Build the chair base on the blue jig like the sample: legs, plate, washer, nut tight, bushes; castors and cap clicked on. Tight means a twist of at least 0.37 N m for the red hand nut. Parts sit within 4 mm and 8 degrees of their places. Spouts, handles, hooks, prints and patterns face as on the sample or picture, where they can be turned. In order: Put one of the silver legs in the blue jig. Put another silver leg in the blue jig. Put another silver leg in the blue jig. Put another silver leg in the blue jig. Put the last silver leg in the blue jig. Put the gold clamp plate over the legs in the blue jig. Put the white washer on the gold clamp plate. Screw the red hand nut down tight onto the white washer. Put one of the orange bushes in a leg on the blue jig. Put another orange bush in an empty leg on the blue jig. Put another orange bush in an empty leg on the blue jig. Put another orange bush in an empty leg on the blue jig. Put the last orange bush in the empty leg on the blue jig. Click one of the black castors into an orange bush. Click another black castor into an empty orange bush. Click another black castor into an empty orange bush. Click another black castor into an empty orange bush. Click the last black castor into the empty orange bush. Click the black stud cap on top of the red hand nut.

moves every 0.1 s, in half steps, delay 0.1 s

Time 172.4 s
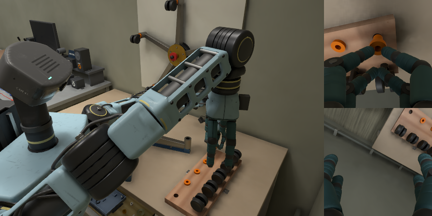C528 R530580358500600500513500599112t519434631i519566631m481566631r481434631e473561321 L559657462517597481576500566008t518512629i519487630m481495630r481505630e473612479

L439454582502462504500
L430460595502458504500
L426466603503456503500t500491496i500516493m500518490r500482490
L426468606503456503500t500488495i500519491m500521488r500479488
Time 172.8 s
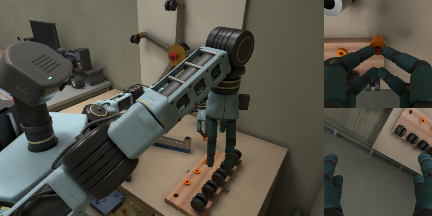C528 R530579358500600500513500599112t519434631i519566631m481566631r481434631e473561321 L548651478519597486558500581008t518512629i519487630m481495630r481505630e461606485

L426472608503454503500t500486493i500522488m500524485r500476485
L426474608503454503500t500491496i500514493m500516491r500484491
L427476610503454503500t500493497i500512495m500514493r500486493
L427478610501456501500
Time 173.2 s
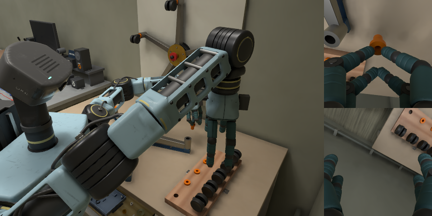C528 R530580358500600500513500599112t519434631i519566631m481566631r481434631e473561321 L536646497521598493534499594008t518512629i519487630m481495630r481505630e449599489

L429480611501456501500
L430484612501456499500
L433486615501454499500
L435490616503454497500
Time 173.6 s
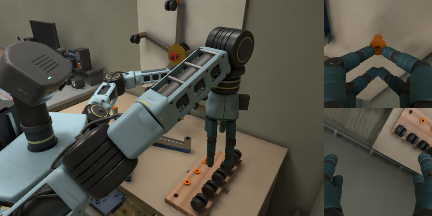C528 R530580358500600500513500599112t519434631i519566631m481566631r481434631e473561321 L525644517522597499508499600008t518512629i519487630m481494630r481505630e441594489

L438492616503454497500t500492497i500514494m500516492r500484492e490500502
L440496616503454497500t500489496i500517492m500520489r500480489
L443502616501456496500t500487494i500521489m500523486r500477486
L450508611501458496500t500485493i500524487m500526484r500475484
